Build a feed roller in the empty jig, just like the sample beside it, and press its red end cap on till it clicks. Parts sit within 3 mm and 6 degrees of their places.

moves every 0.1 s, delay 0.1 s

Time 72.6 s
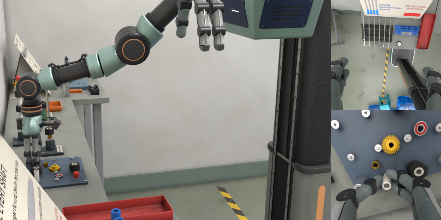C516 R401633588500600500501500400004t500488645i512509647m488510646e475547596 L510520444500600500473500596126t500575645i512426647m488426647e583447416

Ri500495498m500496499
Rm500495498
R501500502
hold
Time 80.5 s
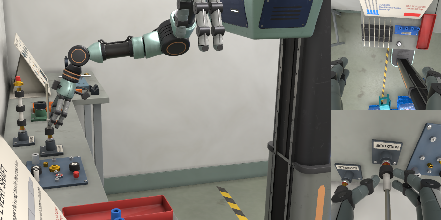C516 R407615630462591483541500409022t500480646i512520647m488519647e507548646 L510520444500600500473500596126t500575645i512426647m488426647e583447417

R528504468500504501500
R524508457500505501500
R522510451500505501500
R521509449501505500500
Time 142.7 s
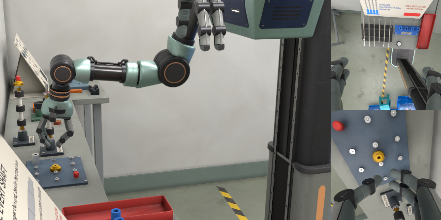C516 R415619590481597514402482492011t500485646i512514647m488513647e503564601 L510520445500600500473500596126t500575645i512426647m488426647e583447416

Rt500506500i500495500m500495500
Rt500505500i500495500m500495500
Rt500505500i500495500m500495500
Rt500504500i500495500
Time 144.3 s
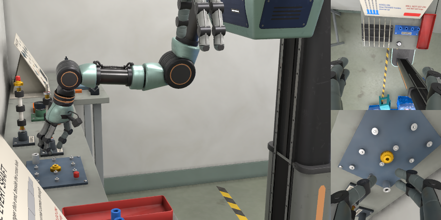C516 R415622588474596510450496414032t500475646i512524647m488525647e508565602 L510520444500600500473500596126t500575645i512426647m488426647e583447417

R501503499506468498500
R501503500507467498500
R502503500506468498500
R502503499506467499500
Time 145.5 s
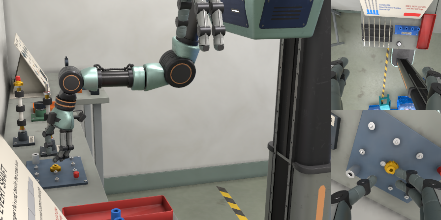C516 R415627586475597499576519438032t500475646i512524647m488525647e508565605 L510520444500600500473500596126t500575645i512426647m488426647e583447417

R501502499506472499500
R501502499504479499500
R501501500502486499500
R501500501501493500500
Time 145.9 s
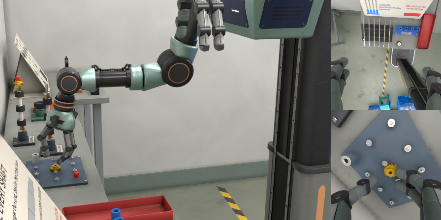C516 R416628586478597497593521471032t500475646i512524647m488525647e506565605 L510520444500600500473500596126t500575645i512426647m488426647e583447417

hold
hold
R500501500500500497500
R500503500501500494500
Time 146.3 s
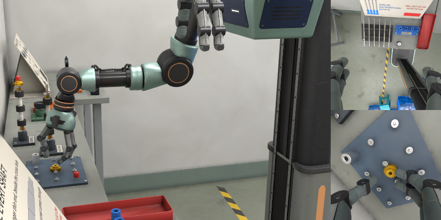C516 R416629586478597497594521474032t500475646i512524647m488525647e506565605 L510520444500600500473500596126t500575645i512426647m488426647e583447417

R499505499502500491500
R500507500502500488500
R500507500501500488500
R500507500501500490500
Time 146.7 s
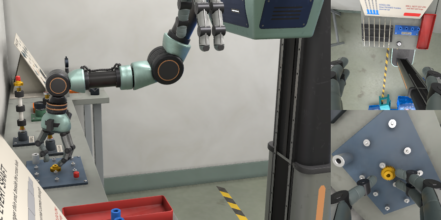C516 R415631585492600499596508475032t500475646i512524647m488525647e499562602 L510520444500600500473500596126t500575645i512426647m488426647e583447417

R501509500501500493500
R501510501
R501506501
hold
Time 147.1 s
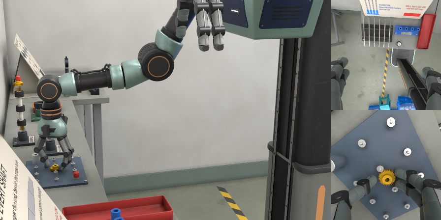C516 R416635585500600500597500475032t500475646i512524647m488525647e492559599 L510520444500600500473500596126t500575645i512426647m488426647e583447416

hold
hold
R501500500
hold
R501500501
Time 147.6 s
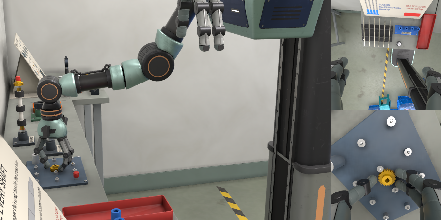C516 R416636585500600500597500475032t500475646i512524647m488525647e492559599 L510520444500600500473500596126t500575645i512426647m488426647e583447416

R501500501
Rt500505500i500495500m500495500
Rt500506500
Rt500506500i500495500m500495500
Ri500494500m500494500
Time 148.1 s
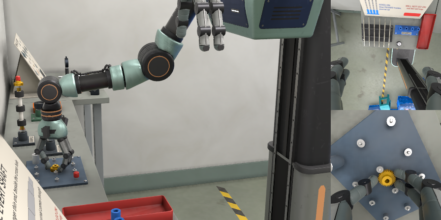C516 R416636585500600500597500475026t500478646i512521647m488522647e492559599 L510520444500600500473500596126t500575645i512426647m488426647e583447416

R501500501t500503499i500498499m500498499
Rt500506497i500496498m500496498
R501501501t500507497i500496498
Rt500507498i500495499m500496499
hold
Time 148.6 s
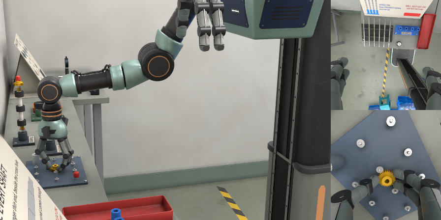C516 R416636585500600500597500475023t500480645i512520646m488520646e492559599 L510520444500600500473500596126t500575645i512426647m488426647e583447416

Ri500495499m500495499
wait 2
R501492501
R500483503500501501500
R499473508499507505500
R498466513497514509500
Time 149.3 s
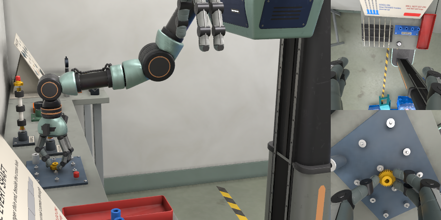C516 R416633585499600500597501474023t500480646i512520647m488520647e493560600 L510520444500600500473500596126t500575645i512426647m488426647e583447417

R497458519496519514500
R496454522495522516500
R496453524495523517500
R495453524495523516500
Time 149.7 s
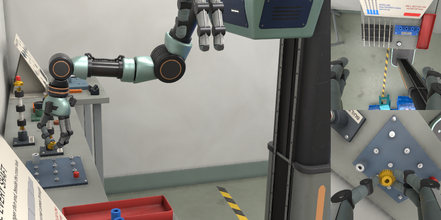C516 R414617592482598498586515452023t500480646i512520647m488520647e502562611 L510520444500600500473500596126t500575645i512426647m488426647e583447416

R493454526496523508500
R491455528496523499500
R488456531495523494500
R488457533495524492500
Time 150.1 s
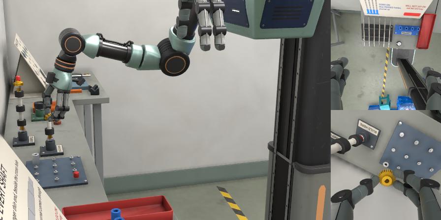C516 R411598602469595501564521426023t500480646i512520647m488520647e503559625 L510520444500600500473500596126t500575645i512426647m488426647e583447417

R490459533495523492500
R490460534495523492500
R490472535496521488500
R489483535497519485500
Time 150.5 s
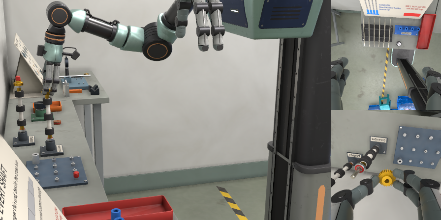C516 R406582616481598502537509407023t500480646i512520647m488520647e491548634 L509520444500600500473500596126t500575645i512426647m488426647e583447416

R491493528497514486500
R494499518498508491500
R498501509500503496500
hold
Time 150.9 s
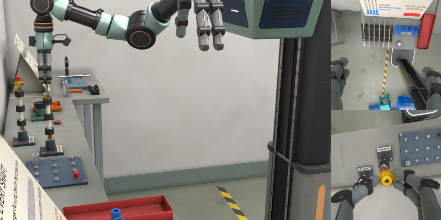C516 R403578628499600500518500402023t500480646i512520647m488520647e480540633 L509520445500600500473500596126t500575645i512426647m488426647e583447416

R502499501
R502499501500500500500
R501499500
hold
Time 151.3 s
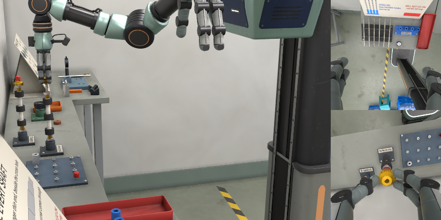C516 R403578629500600500517500401023t500480646i512520647m488520647e480539633 L510520445500600500473500596126t500575645i512426647m488426647e583447416

hold
hold
hold
R501500501500501500500
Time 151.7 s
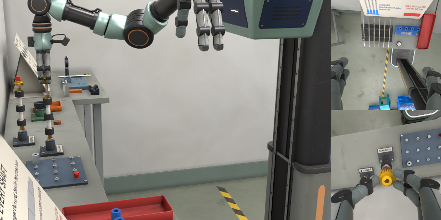C516 R402578628500600500517500401023t500480646i512520647m488520647e479539633 L510520444500600500473500596126t500575645i512426647m488426647e583447416

R501501501
R501503500500501500500
R501504500
R501504500
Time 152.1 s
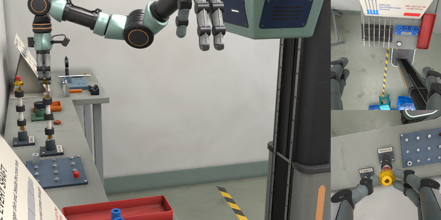C516 R402579629500600500516500401023t500480646i512520647m488520647e479539633 L510520445500600500473500596126t500575645i512426647m488426647e583447416

R501503500
hold
hold
hold
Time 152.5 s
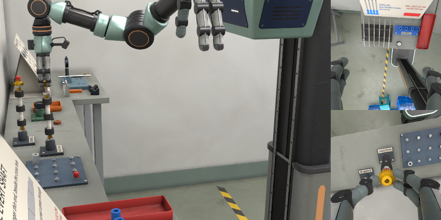C516 R402581629501600500516500401023t500480646i512520647m488520647e480540632 L510520445500600500473500596126t500575645i512426647m488426647e583447416

hold
hold
R502498500
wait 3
R501504500
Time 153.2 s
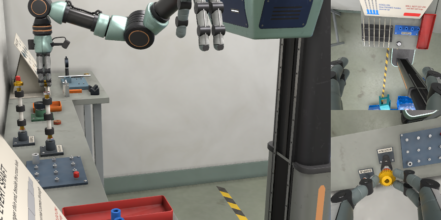C516 R403580628500600500516500401023t500480646i512520647m488520647e480540632 L510520445500600500473500596126t500575645i512426647m488426647e583447416

R501509500
R501511500
R501508500t500505499i500496499m500497500
R501505500t500502500i500499500m500499500
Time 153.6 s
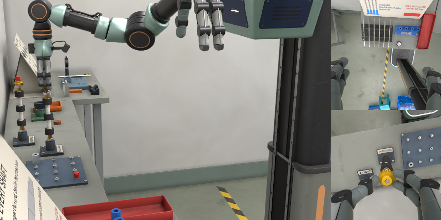C516 R402584628501600500516500401023t500480646i512520647m488520647e480541632 L510520445500600500473500596126t500575645i512426647m488426647e583447416

R501502500t500499500i500501500m500501500
Rt500498500i500502500m500502500
Rt500497500i500503500m500503500
Rt500496500i500505500m500504500
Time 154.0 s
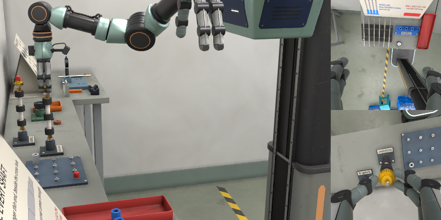C516 R402585628501600500516500401026t500478646i512521647m488522647e480541631 L510520445500600500473500596126t500575645i512426647m488426647e583447416

Rt500495500m500504500
Rt500496499
hold
R502499500
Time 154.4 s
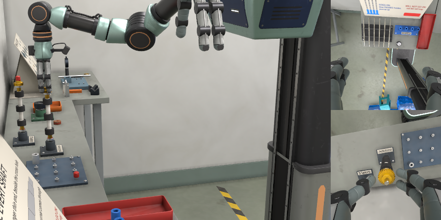C516 R402585628501600500516500401035t500473646i512526647m488526647e480541631 L510520445500600500473500596126t500575645i512426647m488426647e583447416

R510498502
R520496503500500501500t500502500i500496499m500496499
R527501496500501505500t500510500i500494499m500494499
R529510484499502509500i500494500
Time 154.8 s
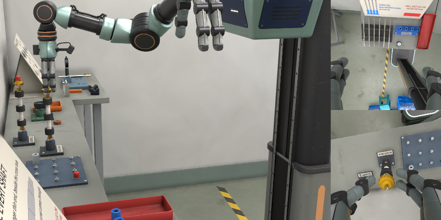C516 R407584629499600500516500401034t500474645i512524647m488524647e484542635 L509520444500600500473500596126t500575645i512426647m488426647e583447416

R528521471498502513500t500505500i500495500m500495500
R523526462497502516500t500503500i500496500m500496500
R520531456497503518500i500496500m500496500
R518530457497503518500t500504499i500498499m500498499
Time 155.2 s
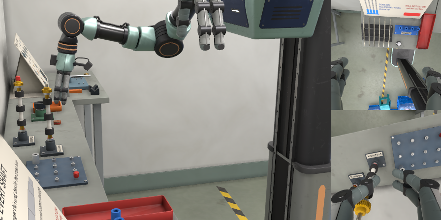C516 R417593616479598499512501401020t500482645i512518646m488518646e501548642 L510520445500600500473500596126t500575645i512426647m488426647e583447417

R519531458497503515500t500501500i500499500m500499500
R519530459497503510500t500503499i500498500m500498500
R519530458497503504500t500506498i500495499m500496499
R517529458497502498500t500499500i500499500m500499500
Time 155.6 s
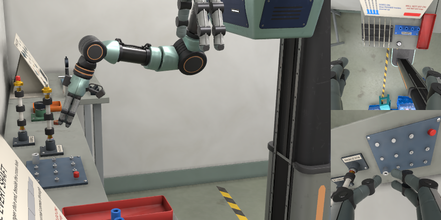C516 R423606598462592496508499400015t500484645i512516646m488516646e518560631 L510520444500600500473500596126t500575645i512426647m488426647e583447417

R517530458496502495500t500497501
R516531458496503495500
R516529460497503494500m500501501
R516526462499502493500
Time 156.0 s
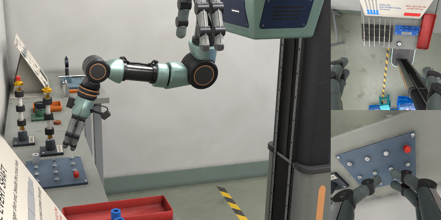C516 R430619581467594493503494400015t500483645i512515646m488515646e525568610 L510520444500600500473500596126t500575645i512426647m488426647e583446417

R512519472500501492500
R508513481501501493500
R504505490501500495500
hold
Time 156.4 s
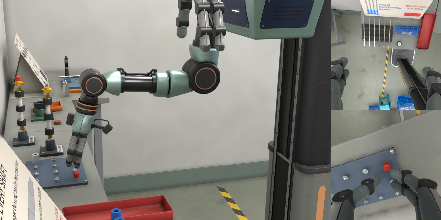C516 R434627569477597494501494400016t500483645i512515646m488516647e525569595 L510520444500600500473500596126t500575645i512426647m488426647e583447417

hold
R501500502
hold
R500501502500500498500
